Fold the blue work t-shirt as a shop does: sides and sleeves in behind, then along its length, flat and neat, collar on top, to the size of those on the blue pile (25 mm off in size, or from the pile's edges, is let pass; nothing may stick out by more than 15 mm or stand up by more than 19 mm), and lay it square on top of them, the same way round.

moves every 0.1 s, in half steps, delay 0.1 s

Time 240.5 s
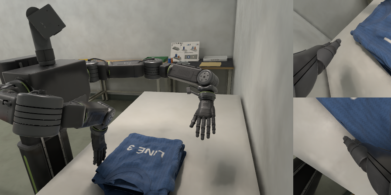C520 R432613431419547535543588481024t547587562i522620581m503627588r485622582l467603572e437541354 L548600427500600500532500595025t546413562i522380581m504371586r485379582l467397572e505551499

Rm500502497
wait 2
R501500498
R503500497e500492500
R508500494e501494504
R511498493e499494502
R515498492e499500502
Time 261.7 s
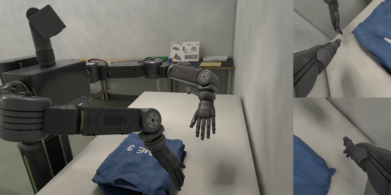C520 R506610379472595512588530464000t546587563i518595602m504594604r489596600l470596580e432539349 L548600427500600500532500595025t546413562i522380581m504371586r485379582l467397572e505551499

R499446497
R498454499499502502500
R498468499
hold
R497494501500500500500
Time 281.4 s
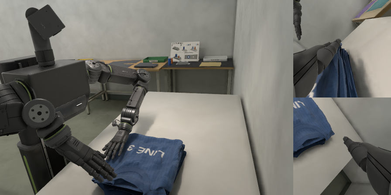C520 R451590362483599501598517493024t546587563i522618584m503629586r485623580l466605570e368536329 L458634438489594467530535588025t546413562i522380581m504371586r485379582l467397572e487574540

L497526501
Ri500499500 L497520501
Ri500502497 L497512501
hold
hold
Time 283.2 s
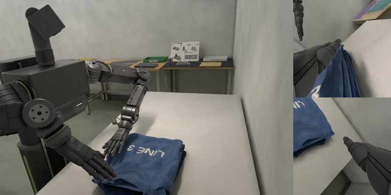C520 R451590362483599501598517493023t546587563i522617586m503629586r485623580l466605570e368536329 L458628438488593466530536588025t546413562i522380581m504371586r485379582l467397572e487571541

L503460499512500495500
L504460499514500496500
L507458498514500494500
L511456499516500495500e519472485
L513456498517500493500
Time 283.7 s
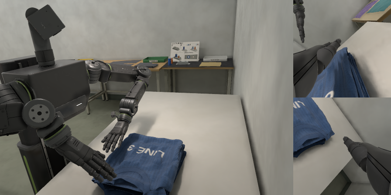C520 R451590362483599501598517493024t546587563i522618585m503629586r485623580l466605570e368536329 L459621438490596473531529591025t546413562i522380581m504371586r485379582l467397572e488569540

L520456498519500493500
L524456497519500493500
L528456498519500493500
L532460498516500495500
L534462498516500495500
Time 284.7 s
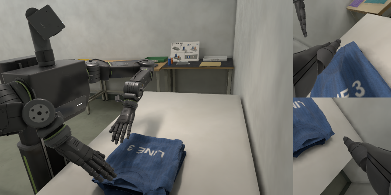C520 R451590362483599501598517493024t546587563i522618585m503629586r485623580l466605570e368536329 L471606437498600496532505595025t546413562i522380581m504371586r485379582l467397572e495558533

hold
hold
hold
hold
L511496506
L525494512
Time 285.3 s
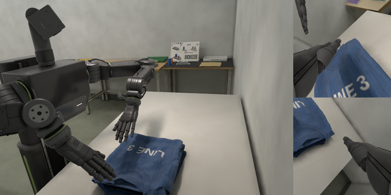C520 R451590362483599501598517493024t546587563i522618585m503629586r485623580l466605570e368536329 L474604437499600500532500595025t546413562i522380581m504371586r485379582l467397572e496556531

L542492520
L555490526501500498500
L564488529
L570486531
L572486531
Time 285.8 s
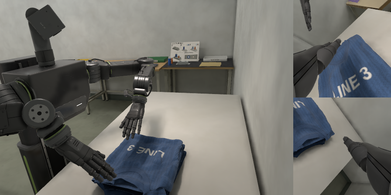C520 R451590362483599501598517493024t546587563i522618585m503629586r485623580l466605570e368536329 L483602441500600500532500595025t546413562i522380581m504371586r485379582l467397572e494554537

L568486530499500497500
L559488525e491488514
Ri500499500 L548490522
Ri501502497 L531494514
hold
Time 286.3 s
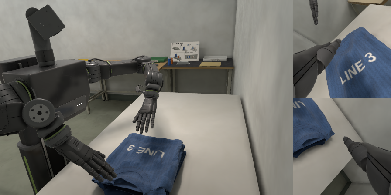C520 R451590362483599501598517493024t546587563i522618585m503629586r485623580l466605570e368536329 L495600445500600500532500595025t546413562i522380581m504371586r485379582l467397572e492553540

L505498504
Ri500503496
hold
hold
L503494511
L510490522502500501500
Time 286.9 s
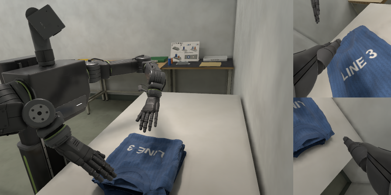C520 R451590362483599501598517493024t546587563i522618585m503629586r485623580l466605570e368536329 L497600446501600500532500595025t546413562i522380581m504371586r485379582l467397572e491553540

L518484535
L526480544503498499500
L532476552503496499500
L535474560504496499500
Ri500499500 L539472567504496499500
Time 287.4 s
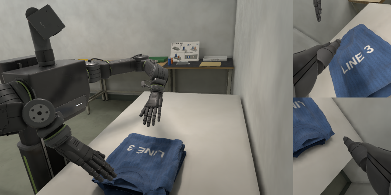C520 R451590362483599501598517493024t546587563i522618585m503629586r485623580l466605570e368536329 L502596455501600501531499595025t546413562i522380581m504371586r485379582l467397572e487551546

Ri500502497 L542470570504496499500
L545468575505496497500
L546466578507496498500
L546466578507496498500
L545466575506496500500
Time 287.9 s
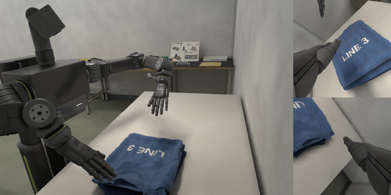C520 R451590362483599501598517493024t546587563i522618585m503629586r485623580l466605570e368536329 L511590469502600505528495596025t546413562i522380581m504371586r485379582l467397572e482550552

L544468573504496499500
L541470568504496499500
L537472562504496499500
L532474557504496499500
L526478548
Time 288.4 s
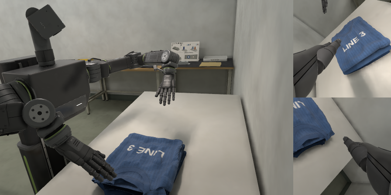C520 R451590362483599501598517493024t546587563i522618585m503629586r485623580l466605570e368536329 L520585482502600507526493596025t546413562i522380581m504371586r485379582l467397572e478548555

L523482541503498499500
L515488526503498499500
hold
hold
hold
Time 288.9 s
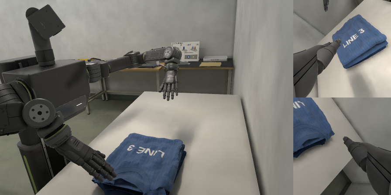C520 R451590362483599501598517493024t546587563i522618585m503629586r485623580l466605570e368536329 L523582487502600508524491597025t546413562i522380581m504371586r485379582l467397572e478548556

hold
Ri500499500
Ri500502497
Rt509494503i500499501m500498502
Rt520473517i498491509m500489510r501494506l501499501
Rt512447532i497481514m500475516r503487513l503494507
Rt483428538i497480513m500470515r504477517l506492509
Rt451427525i498483509m500473509r503479514l508487512
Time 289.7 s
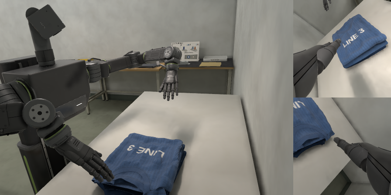C520 R451590362483599501598517493036t564564578i520606595m503617596r486617587l468603572e368536329 L523582487502600509524491597025t546413562i522380581m504371586r485379582l467397572e478548556

Rt458452511m500484504r502485508l506491508
Rt471474499r501489504
Rt488490498r501492502l502496503
Rr500495501
hold
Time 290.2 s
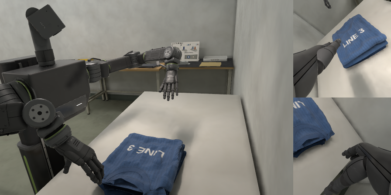C520 R451590362483599501598517493081t514490604i518588605m504590605r490591602l476588586e368536329 L523582487502600509524491597025t546413562i522380581m504371586r485379582l467397572e478548556

hold
hold
hold
hold
hold
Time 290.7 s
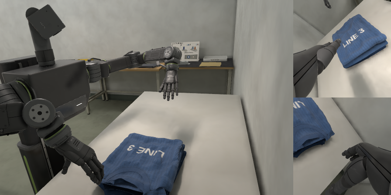C520 R451590362483599501598517493081t513490603i518588605m504590605r489590602l477588586e368536329 L523582487502600509524491597025t546413562i522380581m504371586r485379582l467397572e478548556

hold
hold
hold
hold
hold
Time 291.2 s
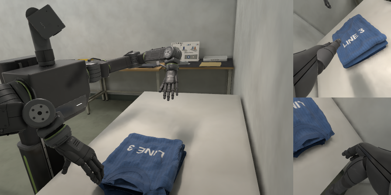C520 R451590362483599501598517493081t513490603i518588605m504590605r489590602l477588586e368536329 L523582487502600509524491597025t546413562i522380581m504371586r485379582l467397572e478548556

done
